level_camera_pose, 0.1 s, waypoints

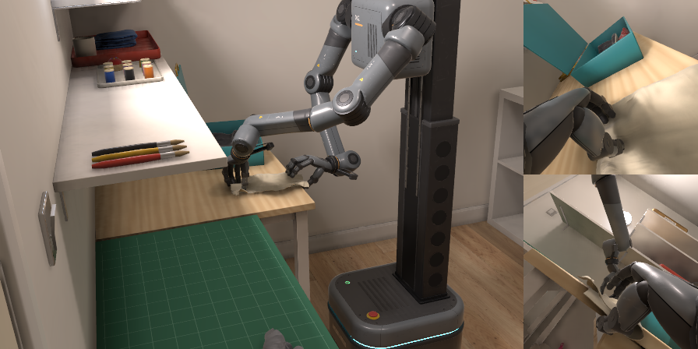R 79 798 1882, -77 53 -36, -48 -85 -23, 52, tips 17 13 124, 27 82 125, 6 82 125, -16 80 121. L -120 784 1850, -1 100 3, 46 3 -89, 41, tips 18 -17 123, 26 -75 124, 6 -74 124, -15 -69 121. Base. Camera 1581, -2 38 93, 100 6 0
R520699721423553464452415477052t500500500i500500500m500500500r500500500 L470696712499600503546503411041t500500500i500500500m500500500r500500500 B500500500

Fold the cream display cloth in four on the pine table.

R521698721423553464452415477039t499506500i500492500m500491500r500493500 L470697712499600504546504411040t499501500 B500500499
